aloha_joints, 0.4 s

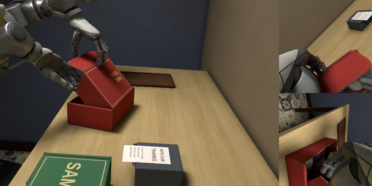R joints 68 76 -67 142 54 -41 -29, 569 -132 139, 79 6 -61, -24 95 -21, 25, tips 15 30 134, 25 71 135, 7 72 135, -11 72 131. L joints 107 45 -81 124 75 -86 104, 564 -11 198, -4 1 -100, -100 -1 4, 80, tips 11 -3 134, 25 -99 135, 6 -99 135, -11 -99 131. Torso joints 549. Base. Camera 1028 -963 473, -25 90 -35, 96 29 6
[1.862, 0.791, -1.417, 2.173, 1.302, -1.493, 1.813, 0.77, 0.011, -0.003, 0.134, 0.025, -0.099, 0.135, 0.006, -0.099, 0.135, -0.011, -0.099, 0.131, 1.187, 1.330, -1.163, 2.480, 0.942, -0.724, -0.512, 0.25, 0.015, 0.030, 0.134, 0.025, 0.071, 0.135, 0.007, 0.072, 0.135, -0.011, 0.072, 0.131, 0.549, 0.000, 0.000, 0.000]

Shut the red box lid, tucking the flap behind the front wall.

[1.861, 0.791, -1.417, 2.171, 1.303, -1.492, 1.811, 0.76, 0.011, -0.003, 0.134, 0.026, -0.097, 0.135, 0.007, -0.098, 0.135, -0.011, -0.099, 0.131, 1.445, 1.426, -1.201, 2.311, 1.720, -0.837, -1.019, 0.38, 0.014, 0.023, 0.134, 0.025, 0.078, 0.135, 0.007, 0.079, 0.135, -0.011, 0.079, 0.131, 0.549, 0.000, 0.000, 0.000]
